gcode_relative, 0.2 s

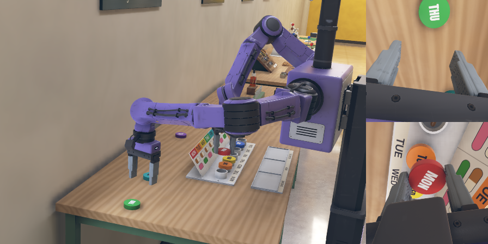R 352 55 82, 0 -1 -100, 82 57 -1, 50. L 480 443 78, 0 -1 -100, 98 -18 0, 70. Base. Camera -182 1675 660, 38 -88 -27, -91 -42 6

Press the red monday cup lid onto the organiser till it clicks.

T1 G91 G1 X-10.3 Y31.9 Z-2.4 A-0.1 B0.3 C6.8 S37.4
T2 G91 G1 X6.1 Y21.7 Z-18.7
